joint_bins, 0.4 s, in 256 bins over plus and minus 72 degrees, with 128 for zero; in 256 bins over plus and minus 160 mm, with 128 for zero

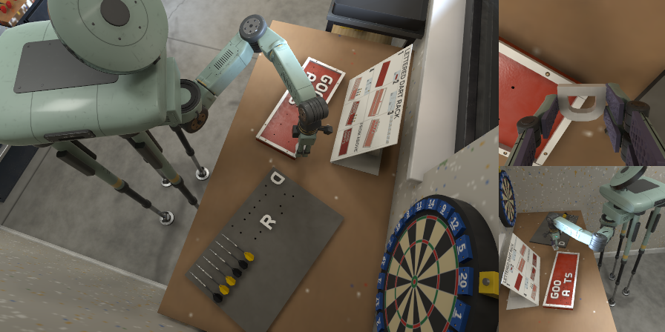R joints -42 110 80 115 68 91 -67, 627 -136 105, 0 0 -100, -12 -99 0, 49. Torso joints 607. Base. Camera 406 -584 1096, 2 37 -93, 99 -11 -3

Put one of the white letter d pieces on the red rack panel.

109 129 132 121 128 127 107 75 128 128 128 128
